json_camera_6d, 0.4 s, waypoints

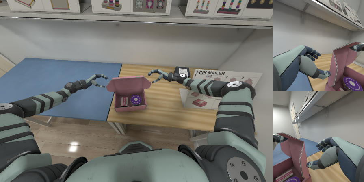R 107 -95 657, -88 43 21, -38 -89 25, 54, tips 13 5 105, 18 72 105, 4 72 105, -10 73 102. L -222 -64 637, 91 27 32, -18 94 -30, 54, tips 13 -5 104, 18 -72 105, 4 -72 105, -11 -73 102. Base. Head -6 55. Camera 674, 0 -57 -82
{"right": {"position": [0.107, -0.095, 0.657], "rotation": [-0.292, -0.138, -0.947, -0.381, -0.891, 0.247], "gripper": 0.054, "thumb": [0.013, 0.005, 0.105], "index": [0.018, 0.072, 0.105], "middle": [0.004, 0.072, 0.105], "ring": [-0.010, 0.073, 0.102]}, "left": {"position": [-0.222, -0.064, 0.637], "rotation": [0.376, -0.215, -0.901, -0.175, 0.938, -0.298], "gripper": 0.054, "thumb": [0.013, -0.005, 0.104], "index": [0.018, -0.072, 0.105], "middle": [0.004, -0.072, 0.105], "ring": [-0.011, -0.073, 0.102]}, "base": [0.000, 0.000, 0.000], "head": [-0.103, 0.961]}

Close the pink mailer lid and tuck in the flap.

{"right": {"position": [0.078, -0.104, 0.661], "rotation": [-0.298, 0.003, -0.955, -0.577, -0.797, 0.178], "gripper": 0.052, "thumb": [0.013, 0.006, 0.104], "index": [0.018, 0.073, 0.105], "middle": [0.004, 0.073, 0.105], "ring": [-0.011, 0.072, 0.102]}, "left": {"position": [-0.196, -0.078, 0.645], "rotation": [0.409, -0.071, -0.910, -0.399, 0.883, -0.248], "gripper": 0.054, "thumb": [0.013, -0.006, 0.104], "index": [0.018, -0.073, 0.105], "middle": [0.004, -0.073, 0.105], "ring": [-0.011, -0.073, 0.102]}, "base": [0.000, 0.000, 0.000], "head": [-0.103, 0.961]}
